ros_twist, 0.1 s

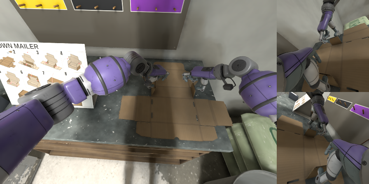R 533 -278 66, 7 7 -99, 65 75 10, 31, tips 17 15 107, 16 78 107, 6 43 74, -10 40 66. L 549 -112 66, 6 -8 -99, -51 86 -10, 31, tips 17 -15 107, 16 -79 107, 6 -44 75, -10 -40 66. Base. Head -2 54. Camera 146 -2 557, 58 -2 -81, -3 -100 0

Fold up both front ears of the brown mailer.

right_twist: {linear: {x: -0.208, y: -0.053, z: 0.038}, angular: {x: -0.07, y: 0.04, z: 0.49}}
right_gripper: {position: 0.031}
right_thumb: {thumb_x: 0.000, thumb_y: 0.000, thumb_z: 0.000}
right_index: {index_x: 0.000, index_y: 0.000, index_z: 0.000}
right_middle: {middle_x: 0.000, middle_y: 0.000, middle_z: 0.000}
right_ring: {ring_x: 0.000, ring_y: 0.000, ring_z: 0.000}
left_twist: {linear: {x: -0.191, y: 0.091, z: 0.041}, angular: {x: 0.10, y: 0.11, z: -0.47}}
left_gripper: {position: 0.031}
left_thumb: {thumb_x: 0.002, thumb_y: -0.010, thumb_z: 0.000}
left_index: {index_x: 0.000, index_y: 0.000, index_z: 0.000}
left_middle: {middle_x: 0.000, middle_y: 0.000, middle_z: 0.000}
left_ring: {ring_x: 0.000, ring_y: 0.000, ring_z: 0.000}
cmd_vel: {linear: {x: 0.000, y: 0.000}, angular: {z: 0.00}}
head: {pan: 0.00, tilt: 0.00}
